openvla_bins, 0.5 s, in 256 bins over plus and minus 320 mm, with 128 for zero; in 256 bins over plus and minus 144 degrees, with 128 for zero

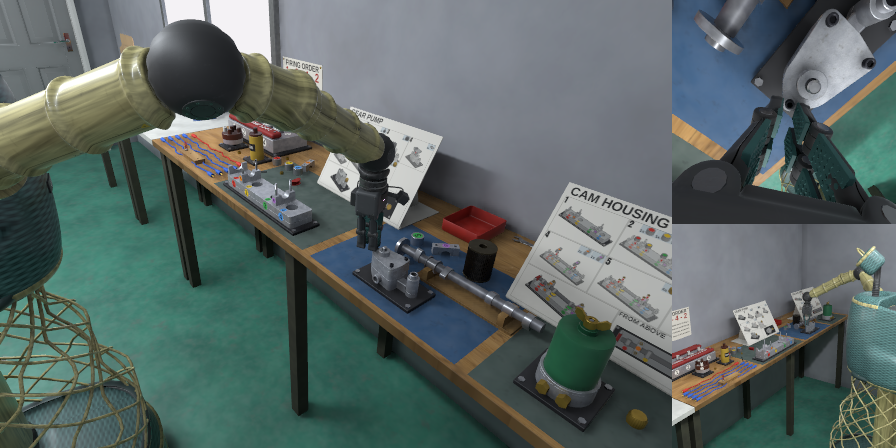R 82 41 1039, -2 86 50, -41 45 -79, 14. Base. Camera 641, 2 -87 -49

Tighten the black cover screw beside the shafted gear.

128 130 125 128 108 116 32 128 128 128
